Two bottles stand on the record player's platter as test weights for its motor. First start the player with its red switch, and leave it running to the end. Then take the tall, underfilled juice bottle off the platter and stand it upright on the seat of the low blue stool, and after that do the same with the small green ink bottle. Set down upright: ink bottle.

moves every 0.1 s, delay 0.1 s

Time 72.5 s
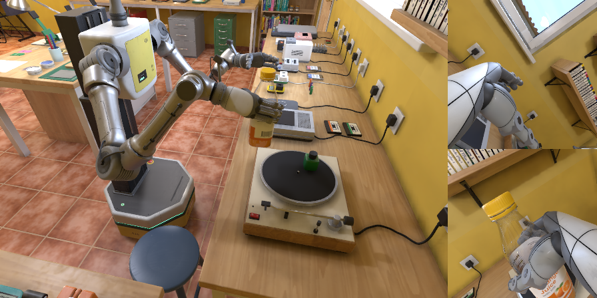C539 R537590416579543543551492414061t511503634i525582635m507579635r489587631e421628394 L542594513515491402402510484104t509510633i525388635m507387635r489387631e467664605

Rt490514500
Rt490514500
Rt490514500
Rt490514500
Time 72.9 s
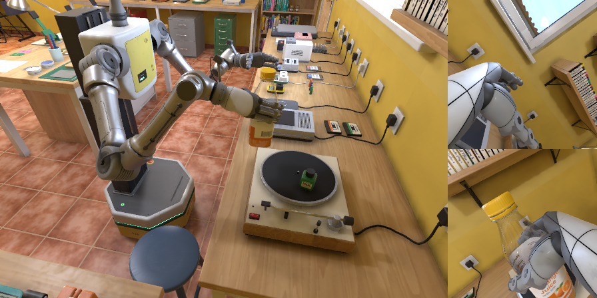C539 R537590416579543543551492414061t511503634i525582635m507579635r489587631e421628394 L542594513515491402402510484104t509510633i525388635m507387635r489387631e467664605

Rt489514500
Rt489514500
Rt489514500
Rt489514500
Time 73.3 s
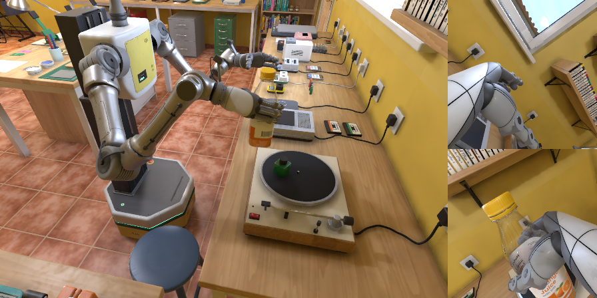C539 R537590416579543543551492414062t511502634i525582635m507579635r489587631e421628394 L542594513515491402402510484104t509510633i525388635m507387635r489387631e467664605

Rt489514500
Rt489514500
Rt489514500
Rt489514500
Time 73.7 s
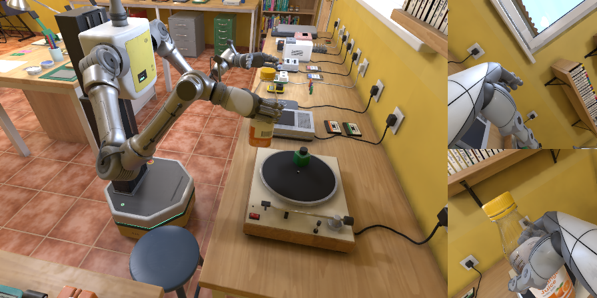C539 R537590416579543543551492414062t511502634i525582635m507579635r489587631e421628394 L542594513515491402402510484104t509510633i525388635m507387635r489387631e467664605

Rt489514500
Rt489514500
Rt489514500
Rt489514500
